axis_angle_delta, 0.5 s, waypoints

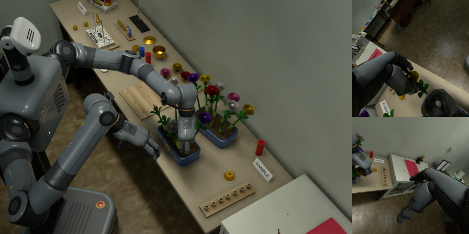R 500 -176 1260, 0 0 -100, 100 0 0, 96, tips 17 -13 122, 29 106 123, 6 107 125, -18 107 121. L 603 83 989, -3 12 -99, -27 96 13, 47, tips 17 -16 124, 26 -79 125, 6 -81 125, -14 -43 56. Base. Camera 757 -931 2333, -12 64 -76, 98 19 1

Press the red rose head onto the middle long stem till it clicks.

right position: 0.0 0.0 0.0
left position: 0.0 0.0 5.7; rotation: -0.17 -0.23 0.96 2.6; gripper: 6.1; thumb: 0.0 0.8 0.0; index: 0.1 -0.7 0.0; middle: 0.0 -0.5 0.0; ring: 0.0 0.3 0.9
base: 0.0 0.0 0.0
